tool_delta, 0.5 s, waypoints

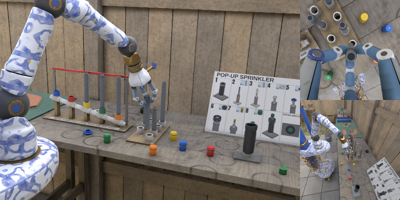R 1 392 1319, 32 91 27, 22 20 -95, 16, tips 0 -14 146, 15 10 145, -14 8 146. Base. Camera 581, 1 28 96, 100 -3 0

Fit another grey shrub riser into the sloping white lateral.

R425428441505496486485t500515492i482489489m519488488 B500500500
